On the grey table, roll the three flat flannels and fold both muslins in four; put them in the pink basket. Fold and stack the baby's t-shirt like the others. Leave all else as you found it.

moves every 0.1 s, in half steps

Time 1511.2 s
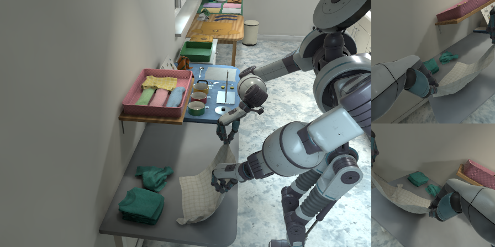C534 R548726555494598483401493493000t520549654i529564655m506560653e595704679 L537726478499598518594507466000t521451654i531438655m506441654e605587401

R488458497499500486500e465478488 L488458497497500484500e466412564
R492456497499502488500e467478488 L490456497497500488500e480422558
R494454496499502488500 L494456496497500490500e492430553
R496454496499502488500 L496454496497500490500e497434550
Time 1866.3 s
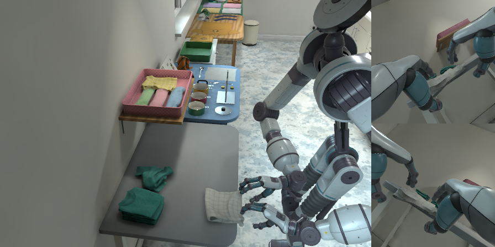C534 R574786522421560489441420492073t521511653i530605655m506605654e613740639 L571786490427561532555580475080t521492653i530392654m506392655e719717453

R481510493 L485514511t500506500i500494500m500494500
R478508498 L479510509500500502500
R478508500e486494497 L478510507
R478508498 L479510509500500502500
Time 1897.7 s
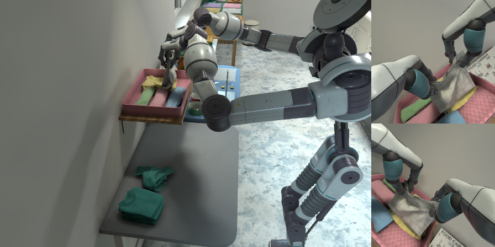C534 R481663667477597488404475488000t523552651i531571655m506571654e618661716 L477664638481597517589524462000t523455654i532435656m505435655e531662513

R480514505502500498500 L478516502
R480516505500500498500 L480518501498500498500e500498500
R480518503500500498500 L480518501498500498500
R482518505502500498500 L480518501
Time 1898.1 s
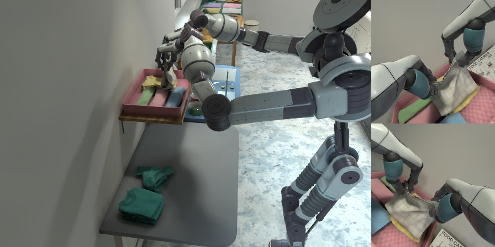C534 R477666668478597488403477488000t523552651i531571655m506571654e614663714 L473667639483597517590522462000t523455654i532435656m505435655e531662514

R482518503502500498500 L480520499500500498500
R480518503500500498500 L480520499498500498500
R480518503500500498500 L480518499
R480518505 L480520501498500498500
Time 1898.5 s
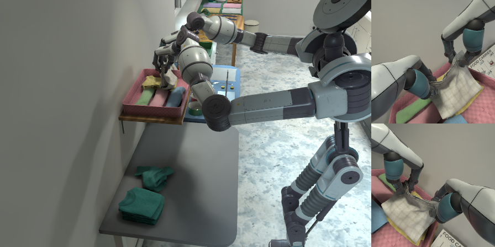C534 R473670668480597489403478488000t523552651i531571655m506571654e611664712 L469671639484597516590521462000t523455654i532435656m505435655e531663515

R482518505502502498500 L480522501
R482520505 L480520501500500498500
R480520505500500498500 L480520499500500498500
R480520505500500496500 L480518499
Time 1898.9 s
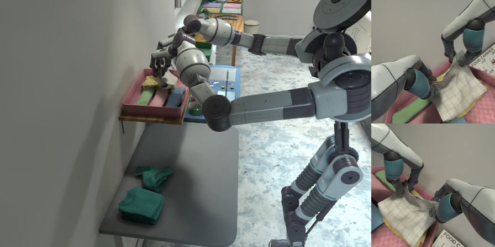C534 R469675669481598489403480488000t523552651i531571655m506571654e608665710 L466675640486598516590519462000t523455654i532435656m505435655e531664516

R480518503e483498491 L480520501498500498500
R480518505502500498500 L480518501498500498500
R480518505502500498500 L478516502498500498500
R480520505 L478516500498500498500
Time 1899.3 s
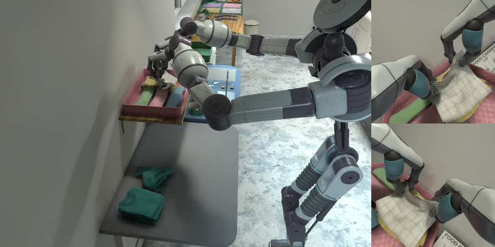C534 R466678670484598489402482488000t523552651i531571655m506571654e605666708 L462679640488598514591517462000t523455654i532435656m505435655e532665518

R480520505502500498500 L478518500498500498500
R480520505502500498500 L478516500500500498500
R478518506500500498500 L478516500500500498500
R478518506500500498500 L480516499498500498500
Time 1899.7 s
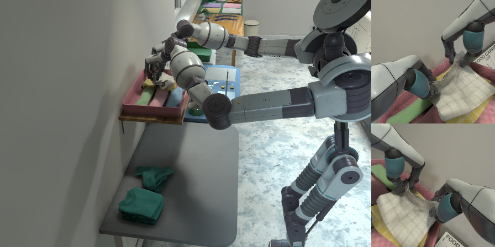C534 R461683670486598489402484488000t523552651i531571655m506571654e601667705 L457683641490598514591515461000t523455654i532435656m505435655e532665520

R480518505502500498500 L480516501498500498500
R482518505502500498500 L480514501498500498500e499492508
R482516505 L482514499500500498500e498492506
R482514505500502498500 L482512499500500498500
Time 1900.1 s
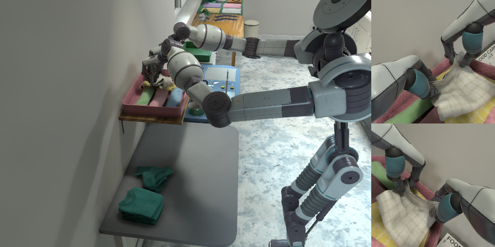C534 R458686671487599489402486488000t523552651i531571655m506571654e598668703 L454686641491599513591513461000t523455654i532435656m505435655e532664522

R484512503 L484512499
R486514505502500498500 L484512499498500498500
R486514505 L484512501
R486512505 L484508501
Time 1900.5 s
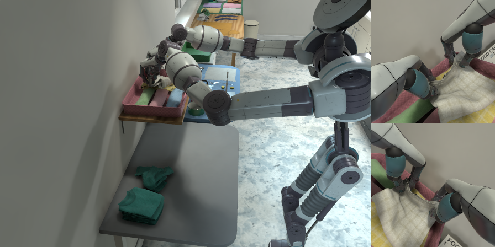C534 R455689671488599490402487488000t523552651i531571655m506571654e595668701 L451688642493599513591512461000t523455654i532435656m505435655e533663525

R490508505 L490506499
hold
R500498502
hold
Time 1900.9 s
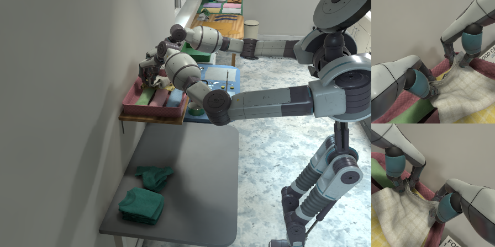C534 R454690671488599490402487488000t523552651i531571655m506571654e594668700 L450689642493599513591512461000t523455654i532435656m505435655e533663525

R502500502500500498500
hold
hold
hold
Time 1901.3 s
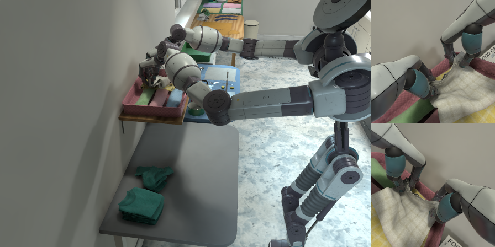C534 R454690671489599490402488488000t523552651i531571655m506571654e594668700 L450689642493599513591512461000t523455654i532435656m505435655e533664525

hold
hold
hold
hold
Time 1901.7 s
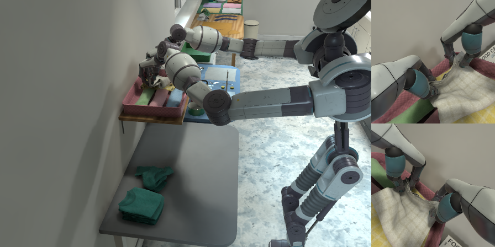C534 R454690671489599490402488488000t523552651i531571655m506571654e594668700 L450689642492599513591512461000t523455654i532435656m505435655e533664525

hold
hold
hold
hold
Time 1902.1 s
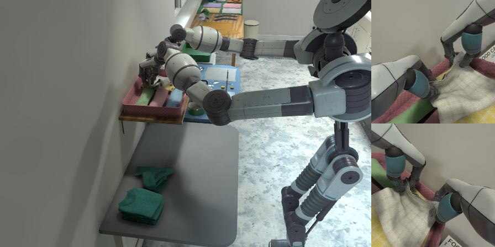C534 R454690671489599490402488488000t523552651i531571655m506571654e594668700 L450689642492599513591512461000t523455654i532435656m505435655e533664525

hold
hold
hold
hold
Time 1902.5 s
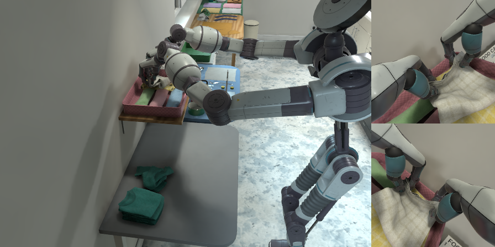C534 R454690671489599490402488488000t523552651i531571655m506571654e594668700 L450689642492599513591512461000t523455654i532435656m505435655e533664525

hold
hold
hold
hold
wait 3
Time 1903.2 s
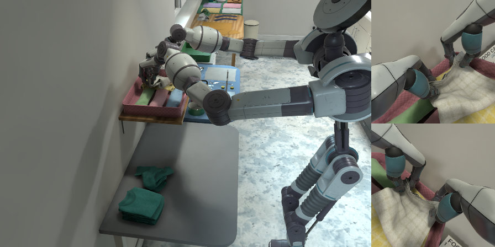C534 R454690671489599490402488488000t523552651i531571655m506571654e594668700 L450689642492599513591512461000t523455654i532435656m505435655e533664525

hold
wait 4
R500500504
hold
hold
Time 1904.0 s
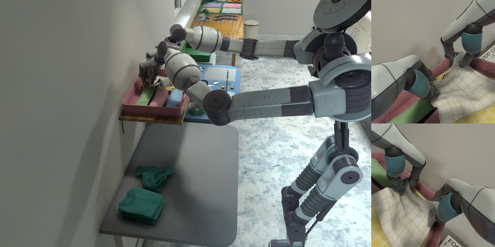C534 R454690671489599490402488488000t523552651i531571655m506571654e594668700 L450689642492599513591512461000t523455654i532435656m505435655e533664525

hold
hold
hold
hold
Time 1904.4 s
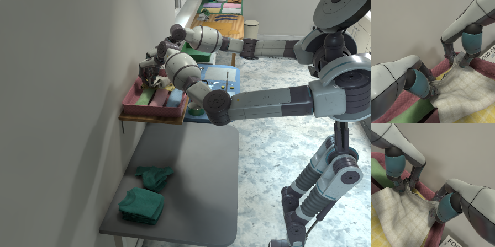C534 R454690671489599490402488488000t523552651i531571655m506571654e594668700 L450689642492599513591512461000t523455654i532435656m505435655e533664525

hold
hold
hold
hold
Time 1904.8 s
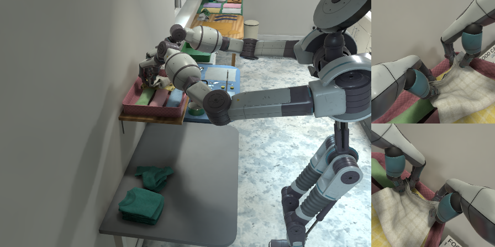C534 R454690671489599490402488488000t523552651i531571655m506571654e594668700 L450689642492599513591512461000t523455654i532435656m505435655e533664525

hold
hold
hold
hold
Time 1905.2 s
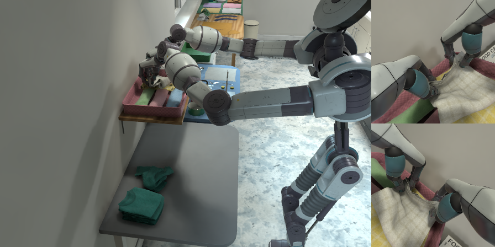C534 R454690671489599490402488488000t523552651i531571655m506571654e594668700 L450689642492599513591512461000t523455654i532435656m505435655e533664525

hold
hold
hold
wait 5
R506490502500500502500 L504490498
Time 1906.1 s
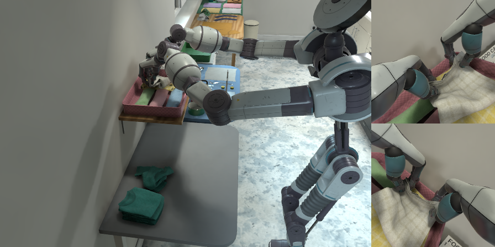C534 R454690671489599490402488488000t523552651i531571655m506571654e594668700 L450689642492599513591512461000t523455654i532435656m505435655e533664525

R512480501 L510478497500500502500
R516472503500500504500 L516470497
R518472501 L518472495500500502500
R518474501500500502500 L516474497500500502500
